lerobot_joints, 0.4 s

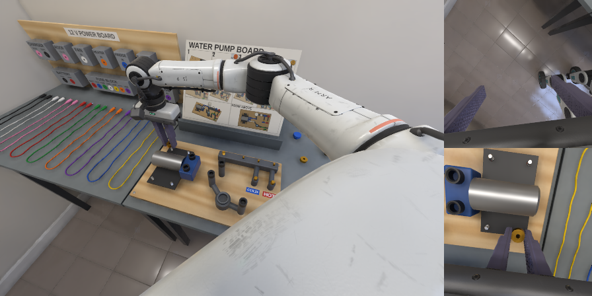R joints 86 16 -90 62 -92 88 -83, 576 -106 76, 0 0 -100, 78 63 -1, 24. L joints 148 85 -120 112 -74 114 -150, 330 431 270, 0 0 -100, 0 -100 0, 128. Torso joints 394. Base. Head -34 49. Camera 135 -43 510, 54 -37 -76, -56 -83 0
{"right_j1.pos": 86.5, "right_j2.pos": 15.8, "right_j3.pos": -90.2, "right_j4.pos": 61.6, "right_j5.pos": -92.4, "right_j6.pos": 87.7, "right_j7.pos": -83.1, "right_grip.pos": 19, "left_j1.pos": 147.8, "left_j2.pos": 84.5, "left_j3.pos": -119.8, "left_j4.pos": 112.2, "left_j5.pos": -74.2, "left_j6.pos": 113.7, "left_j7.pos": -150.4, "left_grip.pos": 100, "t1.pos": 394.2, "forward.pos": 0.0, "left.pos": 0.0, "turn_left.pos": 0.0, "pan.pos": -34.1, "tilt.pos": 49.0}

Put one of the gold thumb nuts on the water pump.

{"right_j1.pos": 86.3, "right_j2.pos": 15.4, "right_j3.pos": -90.2, "right_j4.pos": 60.7, "right_j5.pos": -92.6, "right_j6.pos": 87.0, "right_j7.pos": -84.7, "right_grip.pos": 0, "left_j1.pos": 147.8, "left_j2.pos": 84.6, "left_j3.pos": -119.8, "left_j4.pos": 112.1, "left_j5.pos": -74.2, "left_j6.pos": 113.7, "left_j7.pos": -150.5, "left_grip.pos": 100, "t1.pos": 394.3, "forward.pos": -0.1, "left.pos": -0.1, "turn_left.pos": 0.0, "pan.pos": -34.0, "tilt.pos": 49.0}
